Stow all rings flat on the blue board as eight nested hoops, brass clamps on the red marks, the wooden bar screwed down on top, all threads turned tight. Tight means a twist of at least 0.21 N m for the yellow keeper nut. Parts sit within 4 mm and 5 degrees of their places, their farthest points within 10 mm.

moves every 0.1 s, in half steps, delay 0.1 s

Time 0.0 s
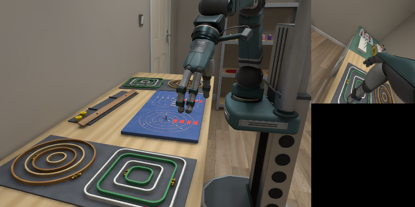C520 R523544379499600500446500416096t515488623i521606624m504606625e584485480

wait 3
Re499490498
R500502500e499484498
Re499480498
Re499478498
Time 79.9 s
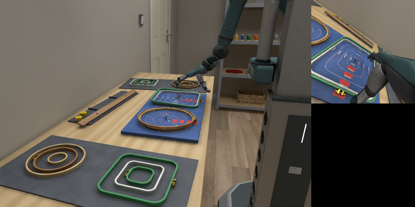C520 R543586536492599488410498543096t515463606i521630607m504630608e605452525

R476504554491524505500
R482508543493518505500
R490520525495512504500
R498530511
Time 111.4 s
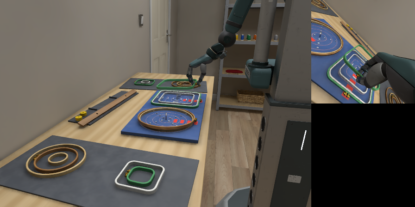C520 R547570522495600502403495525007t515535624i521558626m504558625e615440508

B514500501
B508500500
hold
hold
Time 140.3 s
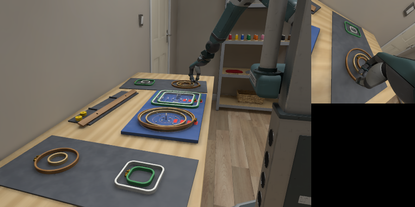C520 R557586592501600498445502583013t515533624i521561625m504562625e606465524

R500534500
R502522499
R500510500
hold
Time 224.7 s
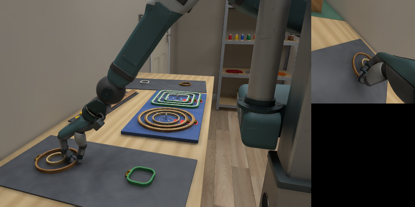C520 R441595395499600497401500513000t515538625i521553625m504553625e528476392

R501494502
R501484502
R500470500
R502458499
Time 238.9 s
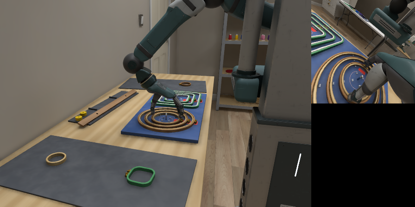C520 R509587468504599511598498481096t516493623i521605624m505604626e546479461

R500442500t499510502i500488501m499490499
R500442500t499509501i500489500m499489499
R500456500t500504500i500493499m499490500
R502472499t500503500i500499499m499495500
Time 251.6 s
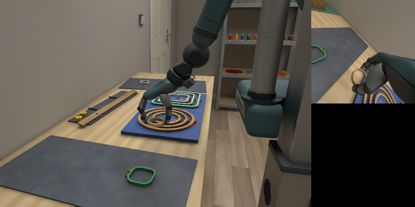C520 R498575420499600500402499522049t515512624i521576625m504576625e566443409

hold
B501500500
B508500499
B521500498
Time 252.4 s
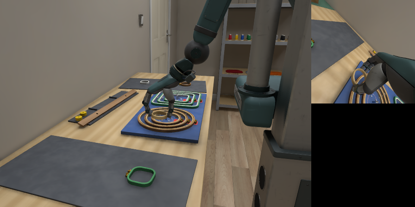C520 R502575438499600500403499523049t515512624i521576625m504576625e569443423

B557499494
B551500496
B541500496
B527500497
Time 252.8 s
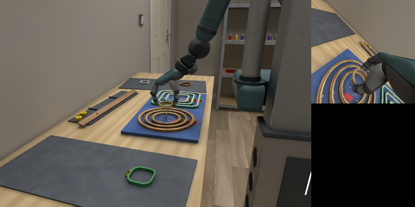C520 R508575463499600500403499525049t515512624i521576625m504576625e575443448

B512500498
hold
hold
hold
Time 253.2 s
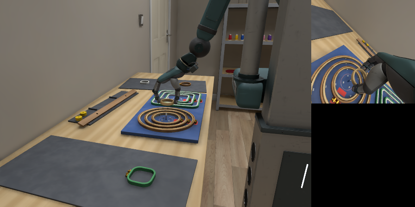C520 R509575468499600500403499525049t515512624i521576625m504576625e577443455

hold
hold
hold
hold
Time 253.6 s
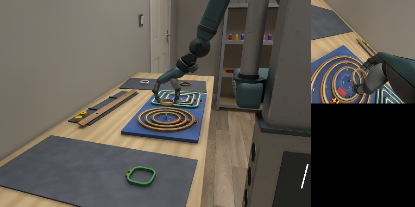C520 R509575468499600500403499525049t515512624i521576625m504576625e577443455

hold
hold
R499512498
R497528499
R495548498500498500500
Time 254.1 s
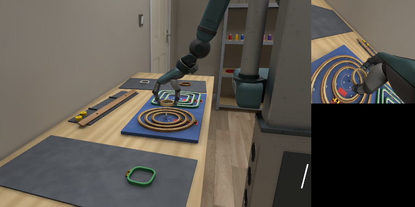C520 R509576468499600500403499525049t515512624i521576625m504576625e576444455

R494560496
R496556495499498498500
R499544496
R501532497
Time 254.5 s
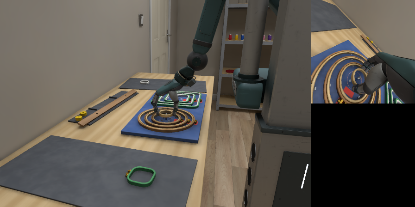C520 R508588467500600500403500524049t515512624i521576625m504576625e566451457

R500522500t499513499i500491499m501495499
R500512500t500504500i500497500m500498500
Rt500499500i500501500m500501500
Rt500497500i500504500m500504500
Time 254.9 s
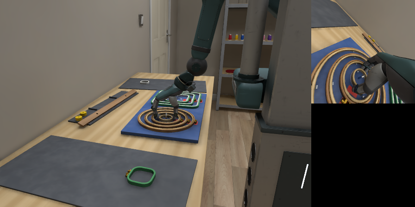C520 R508592467500600500403500524050t515511625i521576625m504576625e562455458

Rt500496500i500505500m500506500
Rt500495500i500509500m500511500
Rt500498500i500510500m500511500
Rt500501500i500508500m500510500
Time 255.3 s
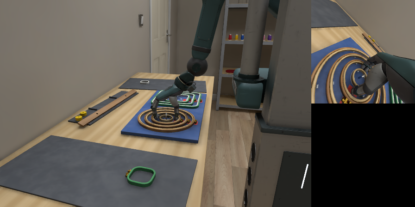C520 R509592467500600500403500524062t515506625i521583625m504582625e562455458

R498498501
R496488501i500499500m500508500
R496474501i500498500
R498456501i500498500
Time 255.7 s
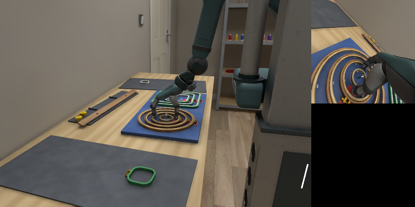C520 R509591467500600500403500524065t515507625i521588626m504587625e562454458

R497442499t500493500i500506500m500512500
R490446491501498502500t500487500i500512500m500520499
R483462479500494500500m500509500
R466476457498490501500m500501500
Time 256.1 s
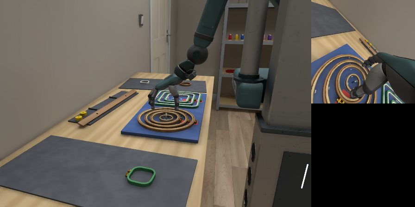C520 R507580466500600500403500523085t515498625i521596626m504602625e570447455

R455484438498488501500m500496501
R451488424496484500500
R455490423496486500500m500498500
R466492440498490501500
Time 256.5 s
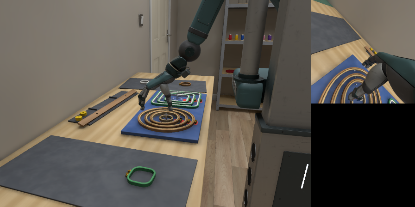C520 R498577453500600498401501513089t515495625i521598626m504599626e570447450

R480496459498492501500
R491498478
hold
hold
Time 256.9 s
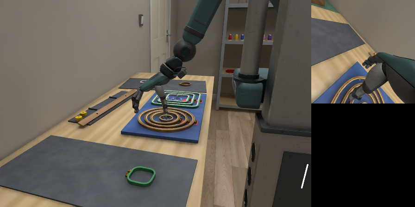C520 R494576446500600497400501508089t515495625i521598626m504598625e569448446

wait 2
B501500500
B505500500
B511500500
B517500500
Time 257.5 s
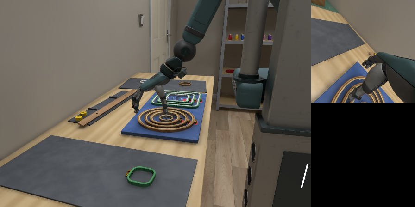C520 R494576446500600497400500508089t515495625i521598626m504598625e569448447

B522500500
B528500500
B533500499
B538500499
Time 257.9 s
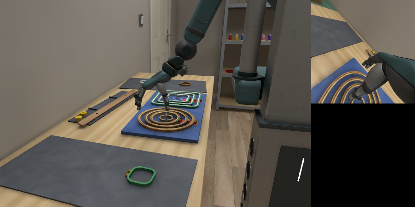C520 R497576455500600497400500508089t515495625i521598626m504598625e571448456

B543500500
B548500500
B552500500
B555500500
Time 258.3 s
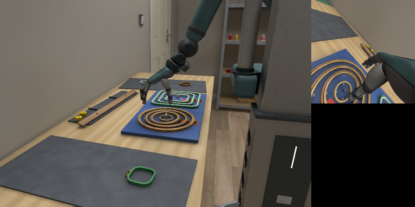C520 R501576473500600497400500509089t515495625i521598626m504598625e575448473

B559500500
B563500500
B566500500
B569500500
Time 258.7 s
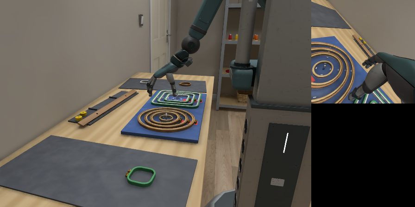C520 R507576497500600497400500509089t515495625i521598626m504598625e581448498

B571500500
B572500500
B573500500
B575500500
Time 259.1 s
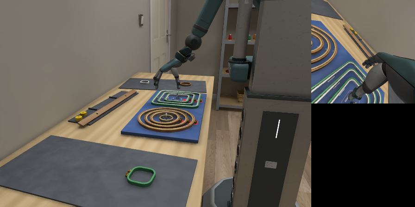C520 R513576523500600497400500509089t515495625i521598626m504598625e588448527

B575500500
B575500500
B575500500
B574500500
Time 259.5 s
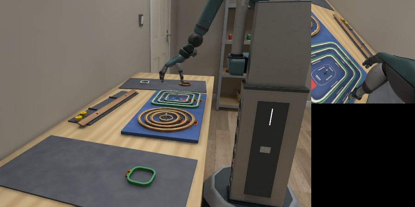C520 R522576558500600497400500509089t515495625i521598626m504598625e596448559

B572500500
B570500500
B569500500
B566500500
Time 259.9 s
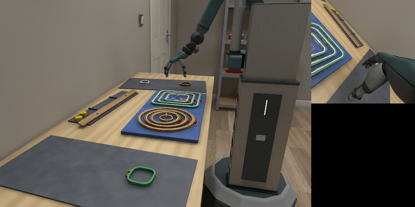C520 R529576588500600497400500509089t515495625i521598626m504598625e603448589

B563500500
B559500500
B555500500
B551500500
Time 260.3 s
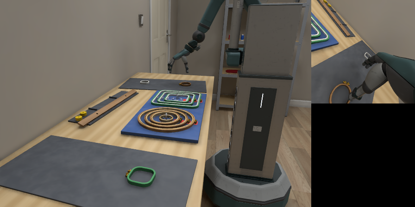C520 R535576615500600497400500509089t515495625i521598626m504598625e610448616

B547500500
B543500500
B538500500
B532500500
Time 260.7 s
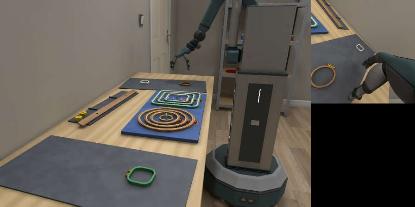C520 R540576633500600497400500509089t515495625i521598626m504598625e614448636

B527500500
B522500500
B516500500
B510500500
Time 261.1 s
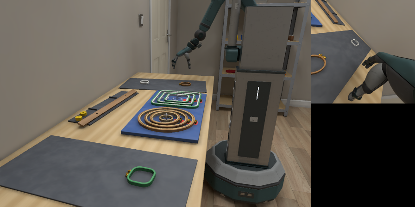C520 R543576646500600497400500509089t515495625i521598626m504598625e617448648

B505500501
B501500507
B500500522
R499500498 B500500540
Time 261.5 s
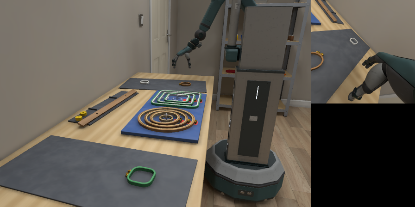C520 R544576649500600497400500508089t515495625i521598626m504598625e618448650

B500500554
B500500563
R499498498 B500500566
B500500564
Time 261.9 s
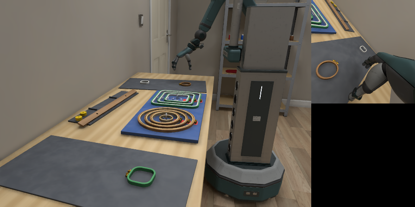C520 R543576631501600497400500493089t515495625i521598626m504598625e616448643

B500500555
B500500542
R501500502 B500500525
hold
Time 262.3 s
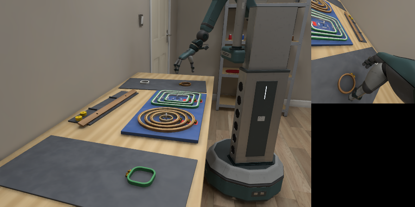C520 R544576612501600497402500478089t515495625i521598626m504598625e615448635

R501500502
R501500502
hold
hold
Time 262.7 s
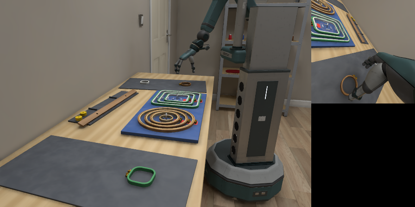C520 R545576609501600497403500475089t515495625i521598626m504598625e615448634

hold
hold
hold
R501514502498504501500
R501530504494508500500
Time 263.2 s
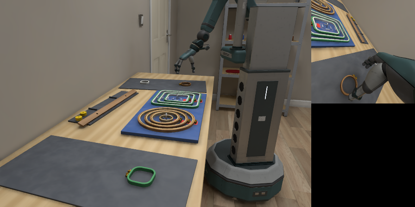C520 R545576609501600497403500475089t515495625i521598626m504598625e615448634

R500552506491514499500
R501566508489518498500
R500564506491512499500
R501552502496506500500
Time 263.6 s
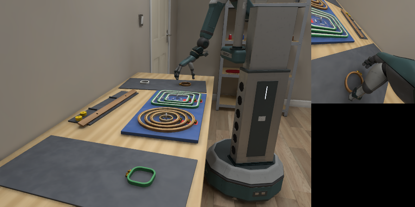C520 R545588610501599490401500486089t515495625i521598626m504598625e608454633

R501536502
R501522502
R500510500
hold
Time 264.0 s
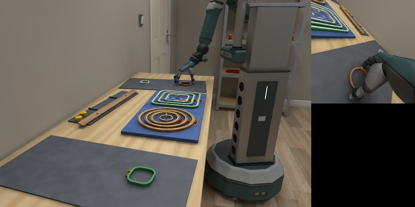C520 R545594610501599489401500487089t515495625i521598626m504598625e602460632

R502502499
Rt500504500i500495500m500495500
hold
Rt500504500i500496500
Rt500504500i500496500m500494501
Ri500496500
Rt500503500i500496500
Rt500503500i500496500m500495500
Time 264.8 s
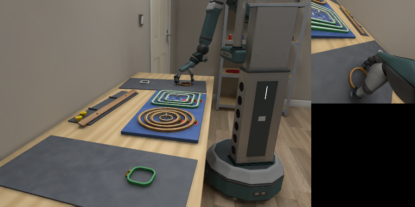C520 R545594610501599489401499487077t515501625i521591626m504595625e602460632

Rt500498500i500501500
Rt500498500m500495500
Rm500495500
hold
Rt500499500m500495500
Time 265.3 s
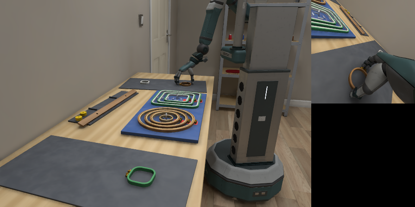C520 R545594610501599489401499487077t515500625i521591626m505593625e602460632

Rm500495500
hold
Rm500495501
Rt501499500m500495501
hold
Rm499500500
Rt500506500i500497500m500498499
Rt500513501i500493500m500496499
Rt500517501i500490500m500494500
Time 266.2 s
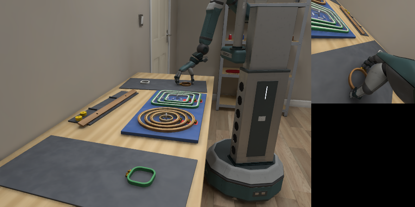C520 R545594610501599489401499487076t515499625i521591626m504590625e602460632

Ri500491500m500493500
Rt501514500i500489500m500492500
hold
R502500499
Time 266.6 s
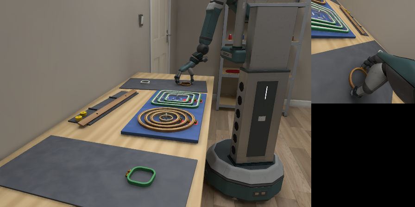C520 R545594610501599489401499487070t515503625i521588625m504589625e602460632

R502490499i499490500
R502478499
R500460500
R500446500
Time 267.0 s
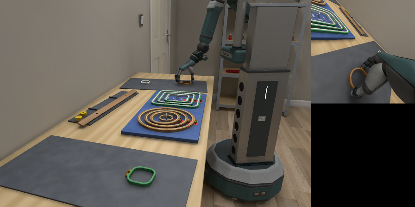C520 R545592610501599489401500487070t515502625i521587626m504588625e603458632

R500428500
R500420500
R500434500
R500458500
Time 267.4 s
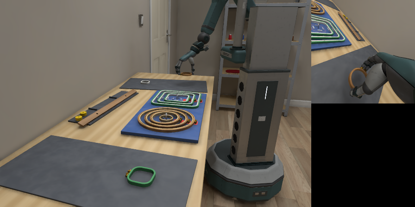C520 R545576610501599489401499487070t515502625i521587626m504588625e613449635

R499482498
R500494500
hold
hold
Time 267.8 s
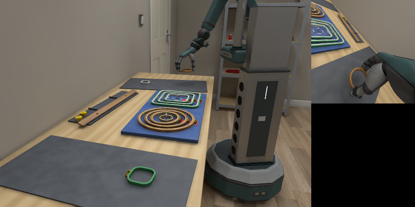C520 R545573610501599489401500487070t515502625i521587626m504588625e617446636

hold
R500500500507492497500
R499500503515482494500
R500500504522470491500
R501500508530462488500
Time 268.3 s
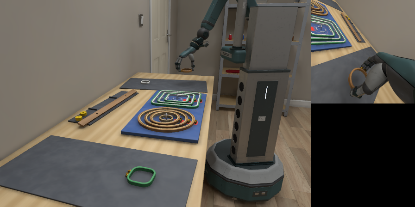C520 R545573611504600495402503481070t515502625i521587626m504588625e617446636

R501498508531456486500
R501498508531454486500
R504500509528452485500
R504500509527452485500
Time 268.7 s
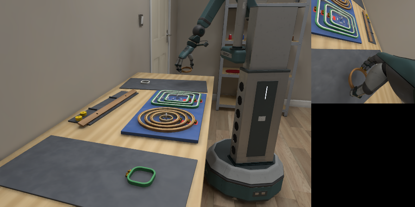C520 R546572614511598519413518454070t515502625i521587626m504588625e616447635

R502500510524450484500
R502500510524450484500
R504500511521450483500
R504500511519450482500
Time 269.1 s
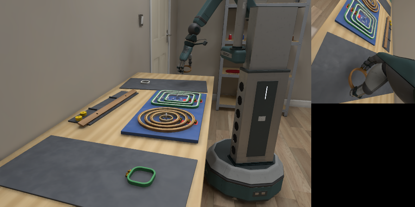C520 R546572617510591541438538431070t515502625i521587626m504588625e614449634

R505500513517448483500
R505500513514448482500
R505500513514448480500
R507500512512448480500
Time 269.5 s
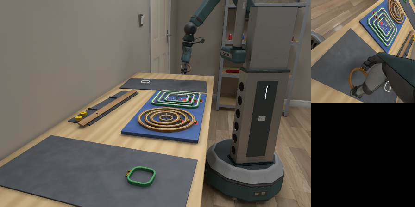C520 R547572619504584554468552421070t515502625i521587626m504588625e611451633

R507500512509448479500
R506500510507448478500
R507500508505446479500
R507498508502446478500
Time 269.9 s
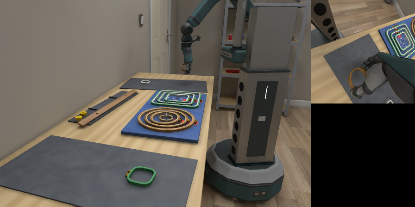C520 R548572623492580560513560421070t515502625i521587626m504588625e608454632

R509498507500448477500
R507498506500450477500
R506498504497450475500
R508498505495450476500
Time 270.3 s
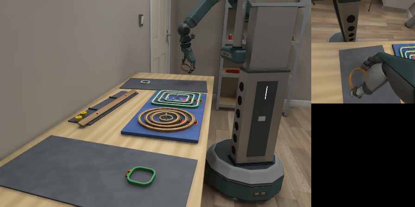C520 R549572624483581555552555435070t515502625i521587626m504588625e605457631

R508498503492450475500
R508498503490450474500
R505498502488450475500
R507496502485452473500
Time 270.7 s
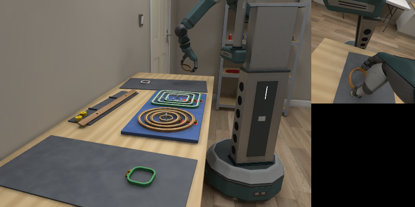C520 R550572625480588544582540458070t515502625i521587626m504588625e602460631

R507498502485454472500
R506498500482454470500
R504498500480456471500
R504498499478458472500t500516500i500491500
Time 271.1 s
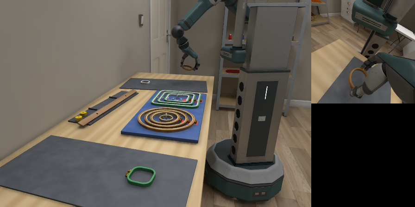C520 R552571625486595527598517488070t515502625i521587626m504588625e599464630

R504498499482468477500
R504498499488478485500
R504500499493490494500
hold
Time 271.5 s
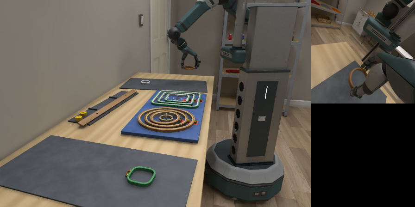C520 R553571624498599512599500511070t515502625i521587626m504588625e596468630

R500500500500500500500
hold
B500500499
B500500490
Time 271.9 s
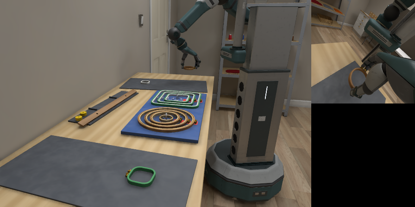C520 R553571624499599511599500512070t515502625i521587626m504588625e596468630

B500500473
B500500455
R500500504 B500500442
B500500437
